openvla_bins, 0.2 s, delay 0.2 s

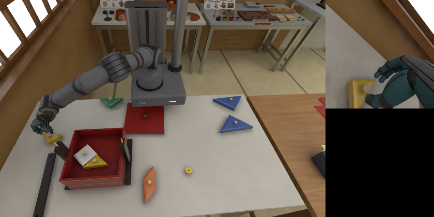R -551 111 768, -3 64 77, -100 -6 0, 33, tips 12 17 104, 20 63 106, 6 63 105. Base. Camera 754, 4 -64 -77

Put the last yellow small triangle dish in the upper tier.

128 130 131 128 128 128 101 128 129 128 128 126 128 128 127 128 128 128 128
